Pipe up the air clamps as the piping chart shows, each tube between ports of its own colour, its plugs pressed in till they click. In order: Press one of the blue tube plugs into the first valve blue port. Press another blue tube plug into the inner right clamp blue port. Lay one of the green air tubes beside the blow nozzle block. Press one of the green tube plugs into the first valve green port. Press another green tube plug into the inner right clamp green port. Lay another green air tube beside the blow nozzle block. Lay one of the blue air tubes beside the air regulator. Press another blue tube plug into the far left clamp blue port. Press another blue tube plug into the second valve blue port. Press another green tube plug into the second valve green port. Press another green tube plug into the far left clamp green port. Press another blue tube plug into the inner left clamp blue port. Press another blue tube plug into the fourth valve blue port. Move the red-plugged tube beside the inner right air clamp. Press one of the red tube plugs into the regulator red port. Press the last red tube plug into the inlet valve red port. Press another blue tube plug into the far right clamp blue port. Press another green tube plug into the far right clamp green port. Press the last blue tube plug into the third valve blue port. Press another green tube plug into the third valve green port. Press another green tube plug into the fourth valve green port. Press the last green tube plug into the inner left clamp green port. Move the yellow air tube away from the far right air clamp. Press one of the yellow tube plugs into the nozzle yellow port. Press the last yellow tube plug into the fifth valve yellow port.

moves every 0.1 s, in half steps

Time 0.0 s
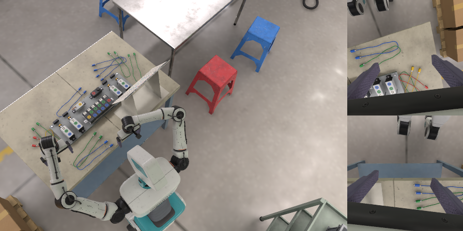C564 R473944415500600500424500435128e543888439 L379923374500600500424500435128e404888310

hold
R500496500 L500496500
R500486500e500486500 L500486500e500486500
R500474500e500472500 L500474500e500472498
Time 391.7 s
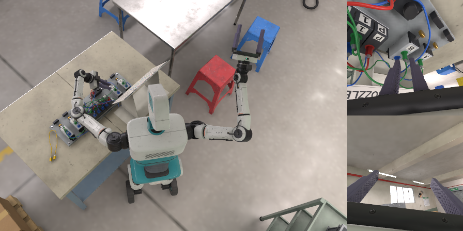C564 R629782518510438578597524506128e626850394 L428970527565575515481497598022e396916443

L427406483498498502500
L425406483497496506500
L422414475496490513500e477442481
L417426464493484521500
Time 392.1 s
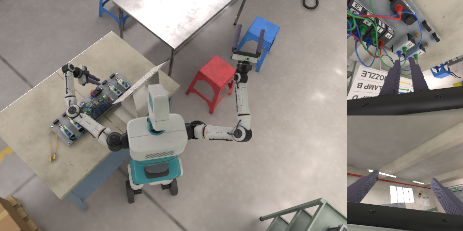C564 R629783518510438578597524506128e626850395 L411950522558580517475498597022e392905440

L415456444489480524500
L415486430487476526500
L416510420489476524500
L417518415490480519500
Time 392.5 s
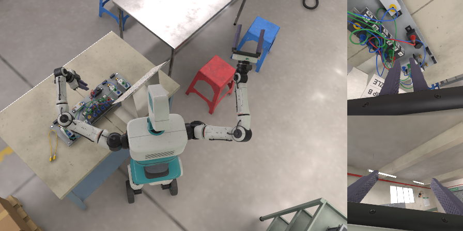C564 R629782518510438578597523506128e625850395 L392947506539590518459500591022e383900425

L417520413490482515500
L419518411490484513500
L419516411491486511500e485496427
L416516410493488509500e489494431
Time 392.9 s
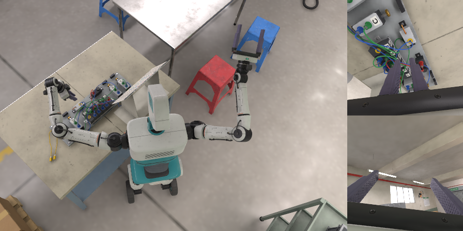C564 R629782518510438578597523506128e626850395 L374951487528594517448501585022e379901408

L414518410493488509500
L414518410491488509500
L417518412489486509500
L417522412489484511500
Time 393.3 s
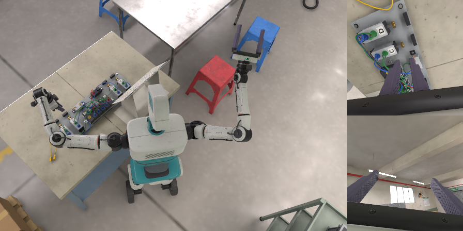C564 R629782518510438578597523506128e626850394 L355955467520597513439502579022e378901395

L417526412488484514500
L417530412486484514500
L421538417484480518500
L426548422480478521500
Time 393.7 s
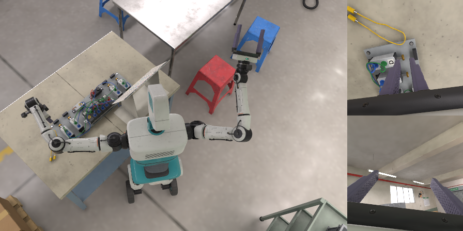C564 R629782518510438578597523506128e626850395 L337963448507600504428503570022e378902387

L447556442481480523500
L470564467483482522500
L486560488488488516500
L496548499
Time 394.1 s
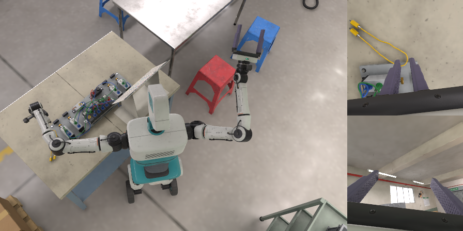C564 R629782518510438578597524506128e626850394 L331976442495600493421500561022e378902385

L500528500
hold
L500502500
L500500500
L500502500
